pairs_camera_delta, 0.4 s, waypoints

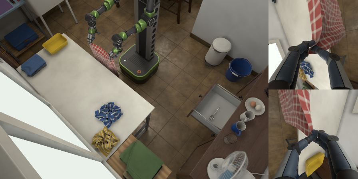R -423 -460 1769, -28 84 46, -38 35 -86, 0, tips 0 -2 144, 12 4 147, -12 4 147. L -217 -290 1695, -57 55 61, 73 0 68, 0, tips 0 4 144, 12 -3 147, -12 -3 147. Base. Camera 1827, -3 -42 -91

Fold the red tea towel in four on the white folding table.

R: position x=-3 y=+3 z=+1 rotation rx=+0.2 ry=+0.2 rz=-0.1 thumb thumb_x=+0 thumb_y=+25 thumb_z=-16 index index_x=+0 index_y=-22 index_z=-12 middle middle_x=+0 middle_y=-22 middle_z=-12 | L: position x=-3 y=+3 z=+1 rotation rx=+0.2 ry=+0.2 rz=-0.1 thumb thumb_x=+0 thumb_y=-25 thumb_z=-16 index index_x=+0 index_y=+21 index_z=-12 middle middle_x=+0 middle_y=+22 middle_z=-12 | base forward=+66 left=+0 turn_left=-0.2
